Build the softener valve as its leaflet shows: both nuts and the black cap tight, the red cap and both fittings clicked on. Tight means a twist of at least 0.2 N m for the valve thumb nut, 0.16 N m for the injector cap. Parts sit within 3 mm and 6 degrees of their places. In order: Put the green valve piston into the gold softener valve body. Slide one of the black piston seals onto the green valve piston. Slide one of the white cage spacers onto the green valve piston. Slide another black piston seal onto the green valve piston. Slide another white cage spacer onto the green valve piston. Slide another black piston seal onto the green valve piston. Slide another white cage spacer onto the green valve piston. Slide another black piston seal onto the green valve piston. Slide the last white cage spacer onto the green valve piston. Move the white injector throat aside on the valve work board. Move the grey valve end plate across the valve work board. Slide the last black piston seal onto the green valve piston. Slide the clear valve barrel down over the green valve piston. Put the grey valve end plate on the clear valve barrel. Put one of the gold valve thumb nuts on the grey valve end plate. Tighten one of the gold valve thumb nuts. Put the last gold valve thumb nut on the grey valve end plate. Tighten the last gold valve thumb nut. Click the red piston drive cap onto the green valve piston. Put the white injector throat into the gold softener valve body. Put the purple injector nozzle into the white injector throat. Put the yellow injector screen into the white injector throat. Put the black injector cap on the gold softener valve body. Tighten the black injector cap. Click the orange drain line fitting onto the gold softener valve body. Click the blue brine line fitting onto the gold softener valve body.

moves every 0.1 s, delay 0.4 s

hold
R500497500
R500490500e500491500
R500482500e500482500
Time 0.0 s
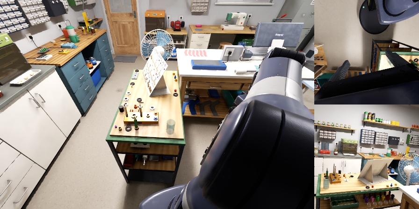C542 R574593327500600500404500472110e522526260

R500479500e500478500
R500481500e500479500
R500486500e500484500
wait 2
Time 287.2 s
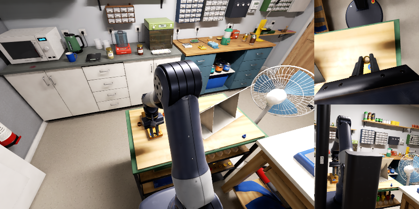C542 R494658358509597478406500465020e511541315

R503496497500519500500
R503497497500518501500
R503497497500518500500
R503496497500518500500
R503496498500518500500
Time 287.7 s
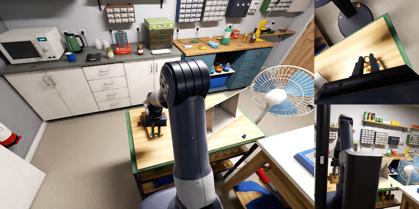C542 R496657356500597476400501500020e514539313

R502497498500519500500
R502498498500518500500
R502498500500518501500
R501498504499518501500
R499500508498519501500
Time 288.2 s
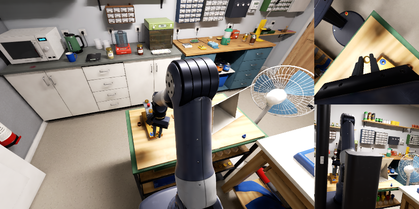C542 R497655355492597477406500534020e517537311

R498501511498518501500
R497502514498518502500
R496503516498518503500
R496505518498518504500
R495505522498518504500
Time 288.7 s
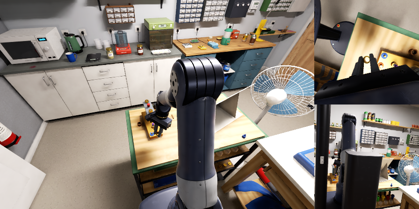C542 R496655358483596479424501565020e519537312

R494505523497518504500
R493506523498517505500
R493506524499517505500
R494506525499518505500
R494506525499518505500
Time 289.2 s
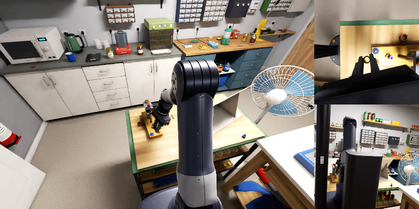C542 R493658369470594482451501587020e521542320

R494506524499517505500
R494506521499514505500
R496507516500511504500
R499504507501506502500
R500501502
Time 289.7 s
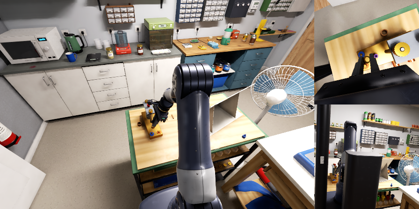C542 R489661382457590492482500598020e522548328

hold
R500499499500500500500
hold
R501504498
R501509498
R501507499
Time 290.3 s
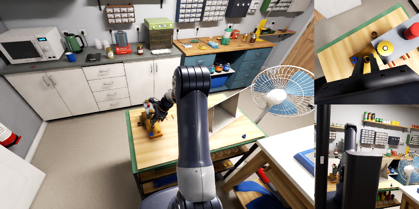C542 R488664387453588496492500600020e522551330

hold
hold
R500503499
R500507499
R500510499
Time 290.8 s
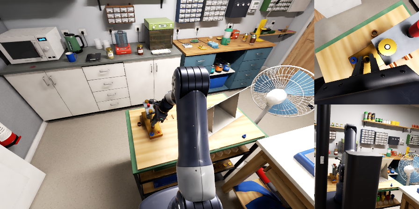C542 R488666387453588496492500600020e522552332

R501509500
hold
hold
hold
R500500499500500500514
R500500499500500500508
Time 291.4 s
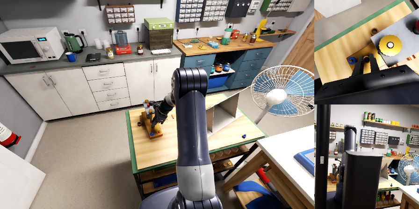C542 R488670387453588496492500600020e522554334

hold
hold
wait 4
R507495500
R519486500
R529478504500502500500
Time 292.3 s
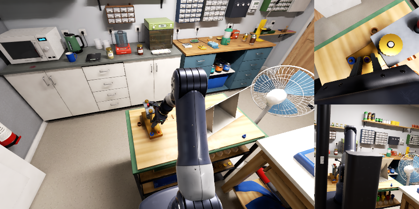C542 R488670387453588496492500600028e522554334

R533476512500505500500
R528479523500509500523
R515488533500513500500
R503497539500516500500
R495503541500517500500
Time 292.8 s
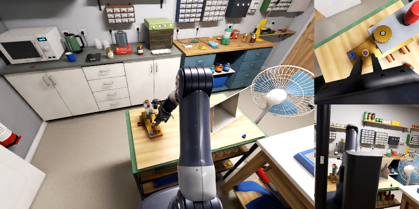C542 R497664389453588497494500600028e528551331

R491506540500517500500
R489507541500518500500
R489507541501517500500
R489507541501517499500
R489507540501517499500
